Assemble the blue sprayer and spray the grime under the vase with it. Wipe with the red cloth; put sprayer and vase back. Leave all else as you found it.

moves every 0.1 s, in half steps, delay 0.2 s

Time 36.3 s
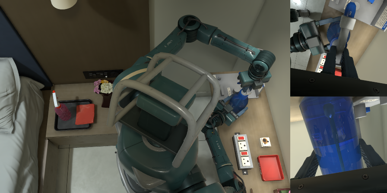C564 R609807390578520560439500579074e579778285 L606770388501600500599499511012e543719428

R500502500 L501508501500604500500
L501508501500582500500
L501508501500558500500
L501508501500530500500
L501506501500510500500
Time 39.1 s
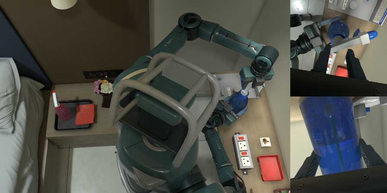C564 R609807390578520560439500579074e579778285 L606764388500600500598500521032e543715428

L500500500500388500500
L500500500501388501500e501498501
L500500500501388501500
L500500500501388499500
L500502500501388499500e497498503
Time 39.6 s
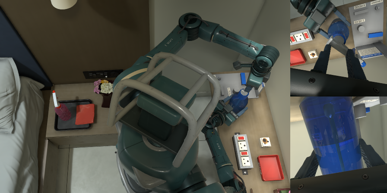C564 R609807390578520560439500579074e579778285 L606763388500600500530500595032e543715428

L500506500500398500500
L500516500500416500500
L500526500500440500500
L501530501500464500500
L501526501500482500500
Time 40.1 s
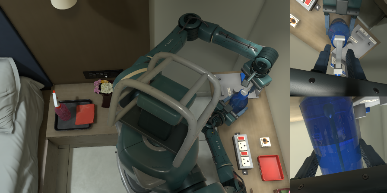C564 R609807390578520560439500579074e579778285 L606766388500600500444500583032e543716428

L500512500500492500500
hold
L500500500
hold
L500500500500500500468
hold
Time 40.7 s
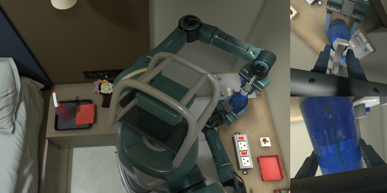C564 R609807390578520560439500579074e579778285 L606770388500600500434500575032e543718428

hold
hold
hold
hold
hold
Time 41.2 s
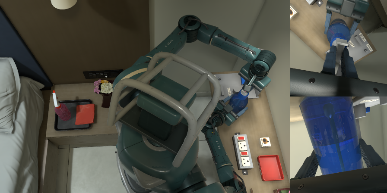C564 R609807390578520560439500579074e579778285 L606770388500600500434500575012e543718428

hold
L503500500500524500500
L501500501500550500500e499494501
L500500500500576500500
L500502500500596500500
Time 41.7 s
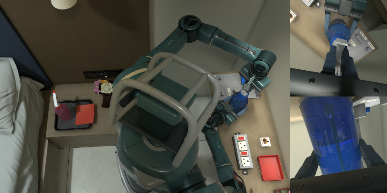C564 R609807390578520560439499579074e579778285 L606770388500600500443500582012e543718428

L500502500500604500500
L501500501499604501500e499494501
L501500501499606501500
L500502500499606501500
L500502500500606500500
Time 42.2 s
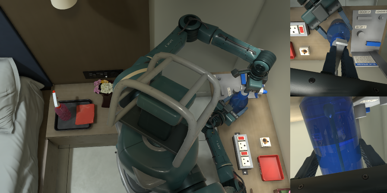C564 R609807390578521560439500579074e579778285 L606770388500600500529500596012e543718428

L500502500500606500500e500498500
L501502501499606501500
L501502501499604501500
L500502500499604501500e500498500
L500502500500606500500
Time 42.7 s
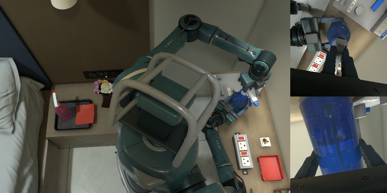C564 R609807390578521560439500579074e579778285 L606770388500600500596500528012e543718428

L500502500500606500500
L501502501499602501500e500498500
L501502501499582501500
L501502501500556500500
L500502500500530500500
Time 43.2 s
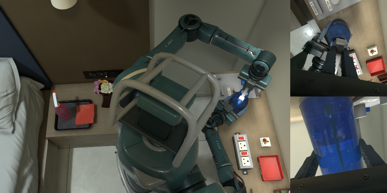C564 R609807390578521560439499579074e579778285 L606770388500600500579500438012e543717428

hold
hold
L501500501500500500520
hold
hold
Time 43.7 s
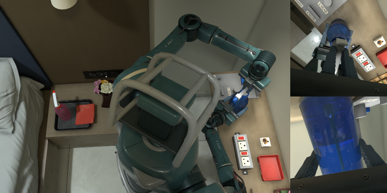C564 R609807390578520560439499579074e579778285 L606770388500600500566500425012e543717428

hold
hold
hold
hold
L500498500
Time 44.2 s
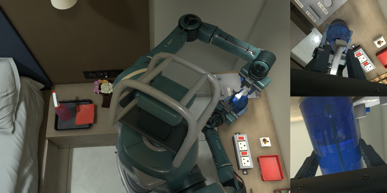C564 R609807390578520560439500579074e579778285 L606770388500600500566500425032e543717428

L500496500500498500500
L500486500500492500500
L500476500500482500500
L500474500500462500500
L500478500501442501500e503486497
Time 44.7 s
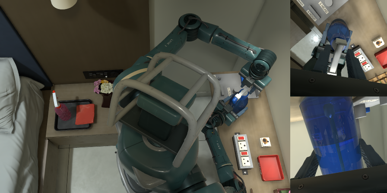C564 R609807390578520560439500579074e579778285 L606768388501600500569500428032e543717428

L501486501501418501500e503488497
L501496501500398500500e500496500
L500502500500390500500
L500500500500388500500
L500500500500388500500e501496499
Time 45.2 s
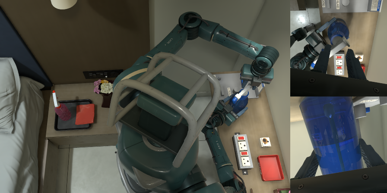C564 R609807390578520560439500579074e579778285 L606764388500600500600500490032e543714428

L500502500500388500500
L500500500501388501500
L500500500501388501500e501498499
L500500500500388500500
L500500500501388499500
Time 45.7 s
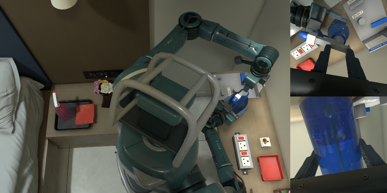C564 R609807390578520560439500579074e579778285 L606764388500600500558500581032e543714428

L501502501500388500500e501494499
L500504500500390500500
L500510500500406500500
L500520500500428500500
L501528501500452500500
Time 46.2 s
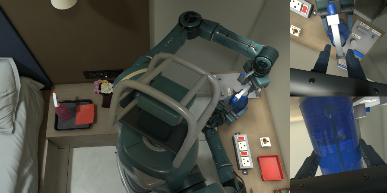C564 R609807390578520560439500579074e579778285 L606765388500600500455500589032e543714428

L500530500500472500500
L500518500500488500500
L500506500
hold
hold
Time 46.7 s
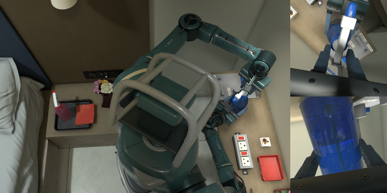C564 R609807390578520560439500579074e579778285 L606770388500600500434500575032e543717428

L501500501500500500468
hold
L500500500
hold
hold
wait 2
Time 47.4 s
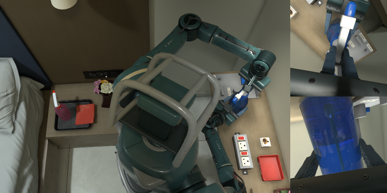C564 R609807390578520560439500579074e579778285 L606770388500600500434500575012e543717428

hold
L500500500500524500500
L500502500500552500500
L500502500500578500500e500498500
L500502500500598500500
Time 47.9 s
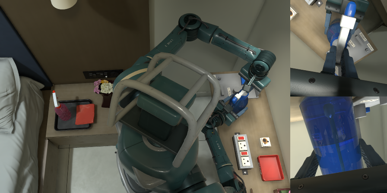C564 R609807390578520560439500579074e579778285 L606770388500600500439500579012e543717428

L500502500499608501500
L500502500499610501500e500498500
L500502500500612500500
L500502500500612500500
L501502501499610501500
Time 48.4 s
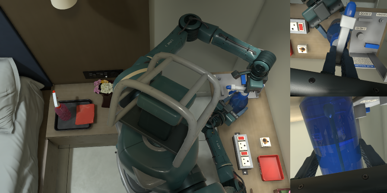C564 R609807390578520560439500579074e579778285 L606770388500600500523500597012e543716428

L500502503499610501500e499496501
L500502503499610501500
L501502501500612500500
L501502501500612500500
L501502501500610500500e499496501
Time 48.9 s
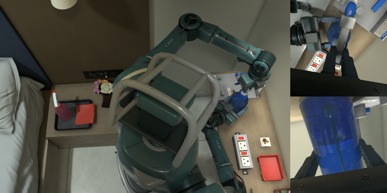C564 R609807390578521560439500579074e579778285 L606770388500600500595500530012e543716428

L501502501500610500500
L501502501500606500500
L501502501500580500500
L501502501500550500500
L501502501500524500500
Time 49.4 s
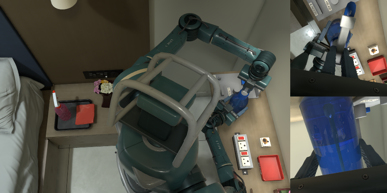C564 R609807390578521559440500580074e579778285 L606770388500600500571500430012e543717428

hold
hold
hold
L500502500499512501500
L500502500499520501500
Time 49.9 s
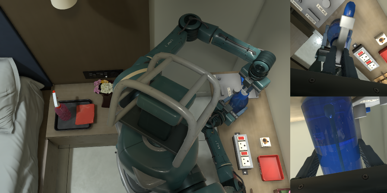C564 R609807390578520559440500580072e579778285 L606771388500600500560500420012e543717428

L500502500500516500500
hold
L500502500
hold
hold
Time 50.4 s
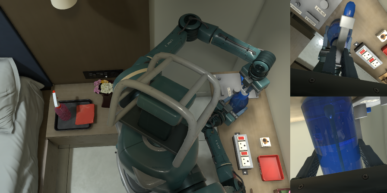C564 R609807390579520558440500580071e578778286 L606771388500600500553500415012e543717428

L500502500499512501500e503490500
L500502500499520501500
L500502500500518500500
R499500501500494500500
hold
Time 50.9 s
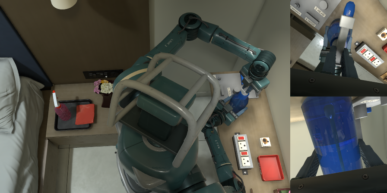C564 R609807389579521558441500581072e578778286 L606771388500600500549500413012e543716428

hold
L500502500500506500540
L500500500500506500540
L500500500500506500540
L501498499500504500540
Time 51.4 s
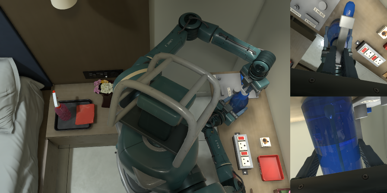C564 R609807389579521558441500581072e578778286 L606771388500600500547500412012e543716428

L500500500500502500540
L500500500500500500540
L500500500500500500536
hold
hold
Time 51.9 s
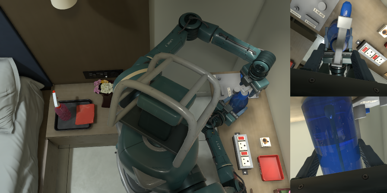C564 R609807390577521560439500579072e579778285 L606771388500600500545500411058e543716428

hold
hold
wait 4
L500498500
L500480503499494501500
L500450508497486500500
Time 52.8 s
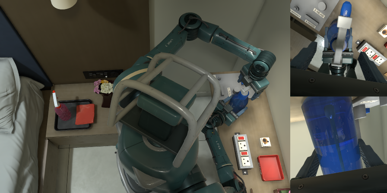C564 R609807390577521560439500579072e579778285 L606771388500600500545500411085e543716428

L499448518496470501500
L500472528493450501500
L501496535490438501500
L500502537487434501500
L499502538489434503500
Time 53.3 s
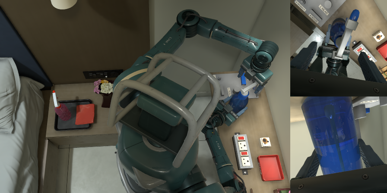C564 R609807390577521560439500579072e579778285 L606762393500600495568496427085e539713431

L501502538490434501500e473502518
L503502537490434501500e470500518
L500502537489434503500e472502517
L501502538489434503500
L503500540490434501500
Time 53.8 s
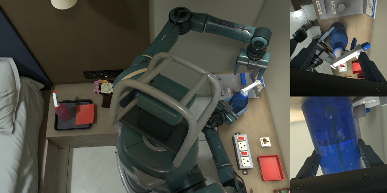C564 R609807390577521560439500579072e579778285 L606762403505599486598492482085e532715436

L501500538490434501500
L501502538490434501500
L503502540489434500500
L503502540489434500500e473500513
L503512540490434501500e472500511
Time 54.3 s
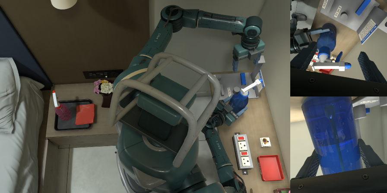C564 R609807390577521560439500579072e579778285 L606763412513597481593494537085e526716439

L504524538490434499500e472504511
L503542537493434496500
L503558537496434493500
L507574533497434492500
L513586533497436492500
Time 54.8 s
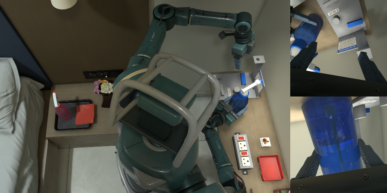C564 R609807390577521560439500579072e579778285 L607769424528595486548499588085e517719442

L521596527497450492500
L534604517499470496500
L541606507499484499500
L547606501e555544467
L537580500
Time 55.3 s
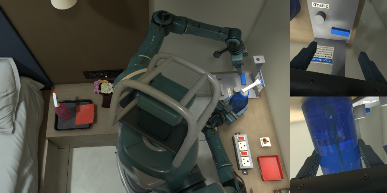C564 R609807390577521560439500579072e579778285 L613795431537593498506500600085e521730440

L518538499
hold
hold
hold
hold
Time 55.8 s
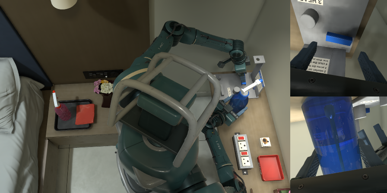C564 R609807390577521560439500579072e579778285 L619809431537593498504500600085e527735436

L508520500
L514540500
L517546497
L517542497
L517540497
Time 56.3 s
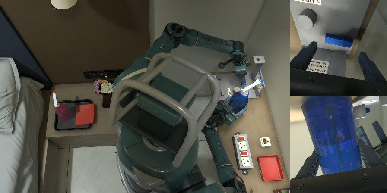C564 R609807390577521560439500579072e579778285 L620813431537593498504500600085e529737434

L516536499
L507522499
hold
hold
hold
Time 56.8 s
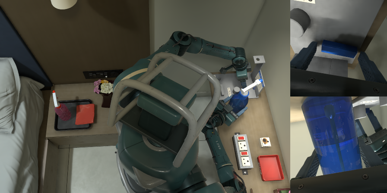C564 R609807390577521560439500579072e579778285 L624822431537593498504500600085e534743428

hold
L501500501500500500479
hold
hold
hold
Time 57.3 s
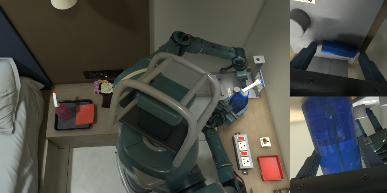C564 R609807390577521560439500579072e579778285 L624822431537593498504500600084e534743428

hold
hold
L500500500500500500495
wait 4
L494476500
L486448500
L472422503500502500500e462452541
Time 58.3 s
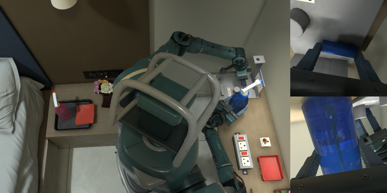C564 R609807390577521560439500579072e579778285 L624822431537593498504500600068e535743428

L459408501501504501500
L456398501501508504500
L460394500503514506500
L465392499504518507500
L466392494506520508500e475448517
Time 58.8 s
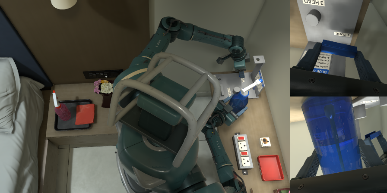C564 R609807390577521560439500579072e579778285 L615798431536593498509499600068e524731438

L470392484508528511500e487448510
L477396472513536513500e507452501
L487402456517546514500e527456493
L496410439520554517500e542456483
L501422428523558517500e554454475
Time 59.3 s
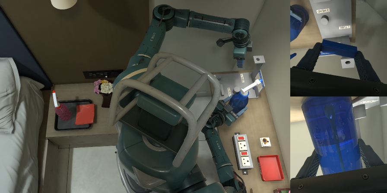C564 R609807390577521560439500579072e579778285 L607767425526597499539491592068e520716441

L504436417523556514500
L507464405520546511500
L510490397517536506500
L510508394514530503500
L510512400511526503500
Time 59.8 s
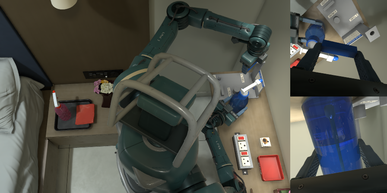C564 R609807390577521560439500579072e579778285 L609754404515599508575483564068e532708435

L506510435506516503500
hold
hold
hold
L501516501497502497500
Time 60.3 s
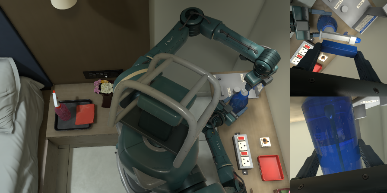C564 R609807390577521560439500579072e579778285 L611756387515598512584481551068e544707427

L501532501494502497500e489510511
L500538503496502499500e492512508
L497532500
L492520500
L487506504499500499500
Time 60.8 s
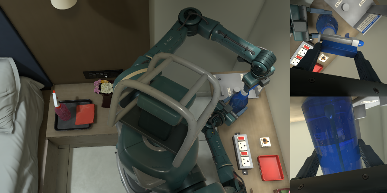C564 R609807390577521560439500579072e579779285 L611763388517598509585481550068e542710428

L489502506487500499500
L496504504476502499500
L499504504472504497500
L500504503472504497500
L499504501470502499500
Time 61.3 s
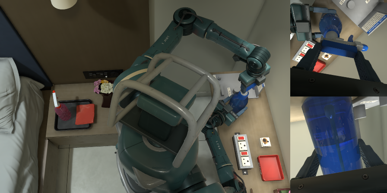C564 R609807390577521560439501579072e579778285 L609764389519598494585487551068e536713433

L500506503470502499500
L503504503472502497500
L504504501475502497500
L503504500484502499500
L501502501
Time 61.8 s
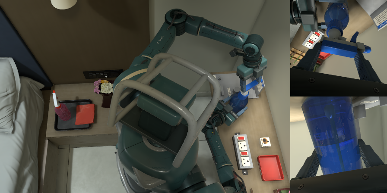C564 R609807390577521560439500579072e579778285 L609765389521593470586497551068e531719437

hold
L500502500500500500500
L500502500500500500511
hold
hold
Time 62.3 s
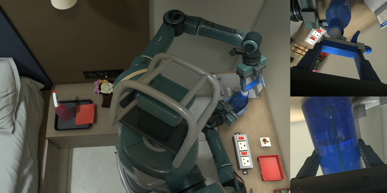C564 R609807390577521560439500579072e579778285 L609765389521591465586500551068e529720437

hold
hold
hold
hold
L500500500
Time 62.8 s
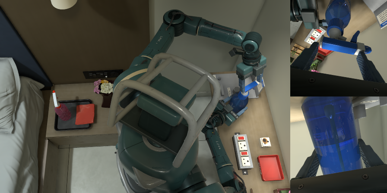C564 R609807390577521560439500579072e579778285 L609765389521592466586499551079e529721437

L500498500
L500484500503500503500
L501472499507500504500
L501478499516500510500
L501492501525500514500e535470479
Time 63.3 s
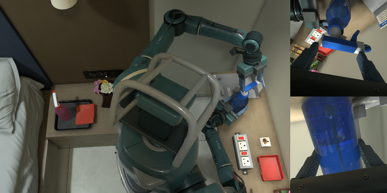C564 R609807390577521560439500579072e579779285 L609763389520592467586500551079e530720437

L501500501530500516500e541468473
L500502503528500517500
L499502501530500518500
L499498501528500517500
L500498500518498510500
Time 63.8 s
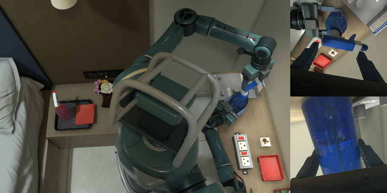C564 R609807390577521560439500579072e579778285 L609761390506599489586500551079e539713431

hold
hold
L499504501499500499460
L500510500500500500460
L500512500500500500460
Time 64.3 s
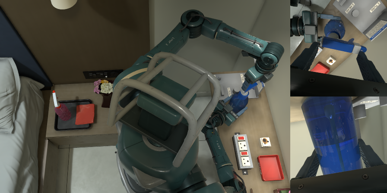C564 R609807390577521560439500579072e579778285 L609761390500600500586500552078e545710427

L499510499500500500465
L497510500
L500510500500498500500
L500514500
L500516500
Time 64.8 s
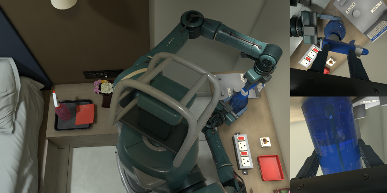C564 R609807390577521560439500579072e579778285 L609764390500600500585500552030e544712427

L500518500
L500520500
L499528501
L499534501
L499534501
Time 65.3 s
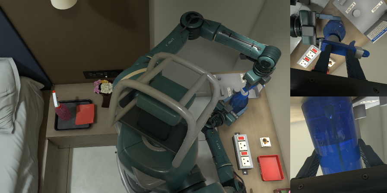C564 R609807390577521560439500579072e579778285 L609766390501600500585499553030e544713427

hold
hold
L500516500500500503540
L499498501500500503540e501492499
L500480500500500500540e496482501
